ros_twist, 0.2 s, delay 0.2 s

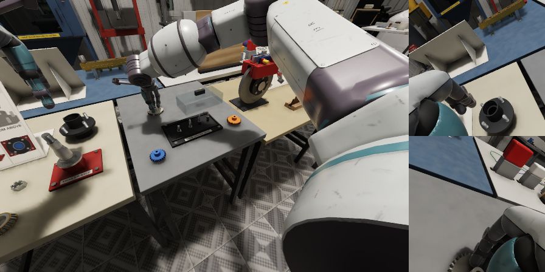R 895 -332 31, 0 0 -100, 75 -67 0, 24, tips 22 37 152, 30 81 154, 6 83 154. L 798 -5 262, 0 0 -100, -100 0 0, 119, tips 22 14 152, 30 -130 154, 6 -130 154. Base. Camera 234 -58 444, 52 -51 -68, -70 -72 0

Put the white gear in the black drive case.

right_twist: {linear: {x: 0.000, y: 0.000, z: 0.000}, angular: {x: 0.00, y: 0.00, z: 0.00}}
right_gripper: {position: 0.018}
right_thumb: {thumb_x: -0.002, thumb_y: 0.021, thumb_z: -0.001}
right_index: {index_x: 0.000, index_y: -0.018, index_z: -0.003}
right_middle: {middle_x: 0.000, middle_y: -0.025, middle_z: 0.003}
left_twist: {linear: {x: 0.000, y: 0.000, z: 0.000}, angular: {x: 0.00, y: 0.00, z: 0.00}}
left_gripper: {position: 0.119}
left_thumb: {thumb_x: 0.000, thumb_y: 0.000, thumb_z: 0.000}
left_index: {index_x: 0.000, index_y: 0.000, index_z: 0.000}
left_middle: {middle_x: 0.000, middle_y: 0.000, middle_z: 0.000}
cmd_vel: {linear: {x: 0.000, y: 0.000}, angular: {z: 0.00}}
